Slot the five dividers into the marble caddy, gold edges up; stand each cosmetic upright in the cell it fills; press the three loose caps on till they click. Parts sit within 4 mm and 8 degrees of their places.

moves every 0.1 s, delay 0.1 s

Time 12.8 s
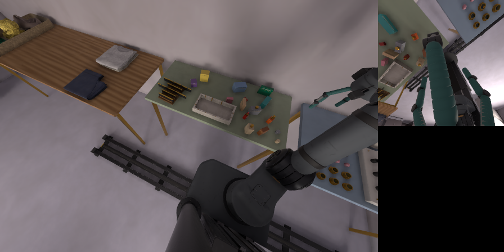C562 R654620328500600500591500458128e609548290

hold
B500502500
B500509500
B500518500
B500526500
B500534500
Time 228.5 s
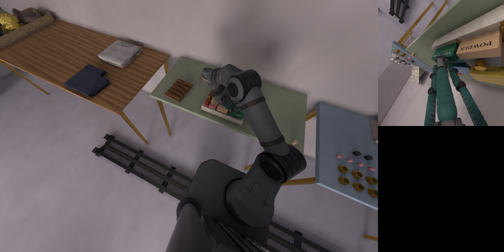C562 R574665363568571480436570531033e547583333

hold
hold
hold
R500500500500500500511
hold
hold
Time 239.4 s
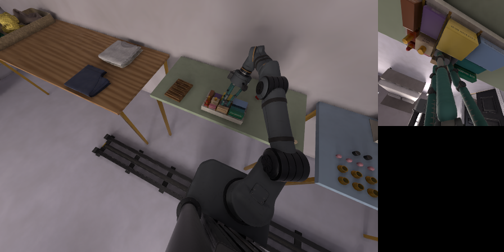C562 R558666380466590472568544559034e581595342

R500494500
R500490500
R500491500
R500496500
hold
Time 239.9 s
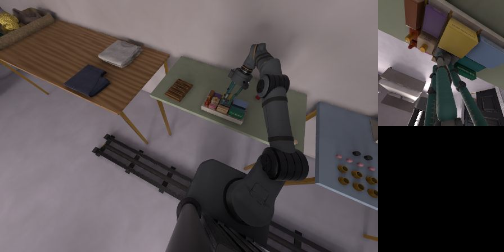C562 R558663379466590471568544559034e581593342

hold
hold
hold
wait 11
R500505500
R500510500
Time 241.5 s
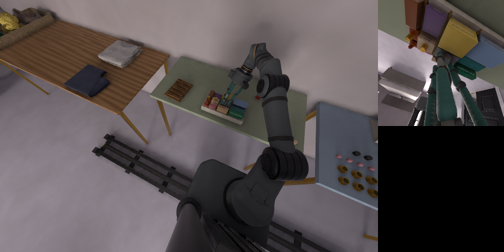C562 R558663379466590471568544559034e581593342

R500508500
hold
hold
hold
hold
R500501500500500500510
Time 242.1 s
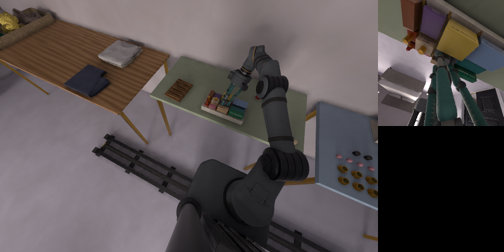C562 R558666379466590471568544559034e581595342

R500501500500500500509
hold
hold
hold
hold
R500490500
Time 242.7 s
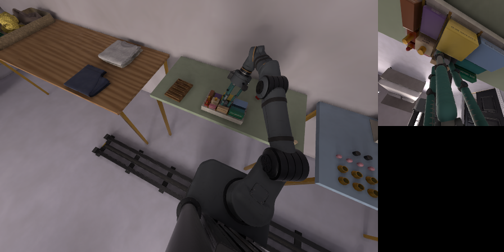C562 R558666379466590471568544559043e581595342

R503480499500500500496
R514478492501500499500
R527482484502500497500
R538489477502501496500e523485472
R543496474502501496500
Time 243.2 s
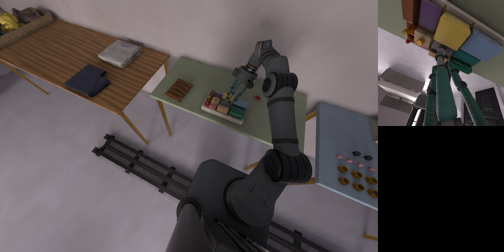C563 R564658376468591473569542559039e585587337

R545502473502501496500
R545504474503501496500
R544505473503502495500
R544505473503502495500
R544505474503501495500e519495469
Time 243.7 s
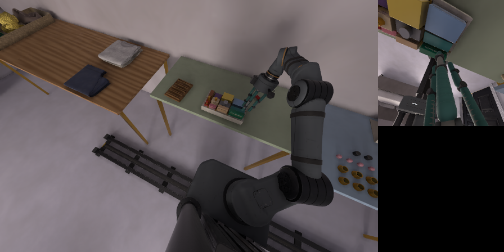C562 R586658363474594479573533560039e598581319

R545506474502501496500
R545505474502501496500
R545505474503501495500
R545506473503501495500
R544505473503502495500e516498472
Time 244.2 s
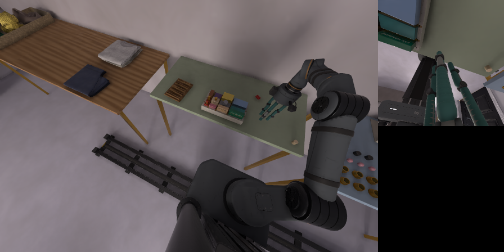C563 R612661347483597486577522560039e608577302

R545506474503502495500e516501473
R545506474503501496500
R545506473503501496500
R545507474503502495500
R544509474503502495500
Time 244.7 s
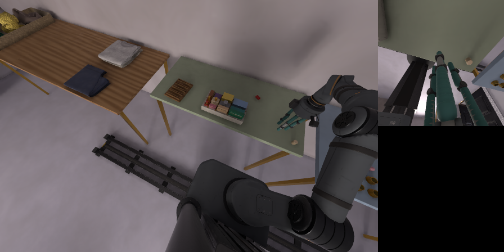C562 R637665333490599492580512558039e617576288

R543511475504501495500
R540516477504501496500e516511480
R535520479503501496500e513515482
R524521486
R513519493501501498500
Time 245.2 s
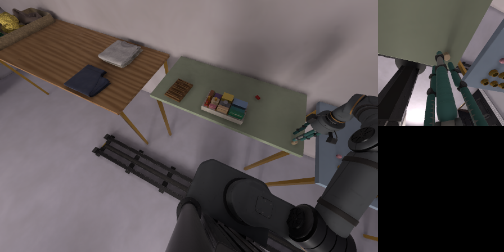C562 R659673320498600499582502557039e626581277

R505512498
R501504500
hold
hold
R500503500
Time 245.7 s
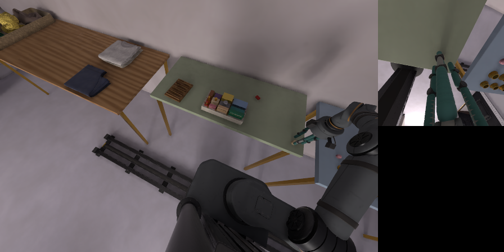C562 R663678318500600500583500556039e628584276

R500506501
R499509501
R500510501
R500511500
R500511500
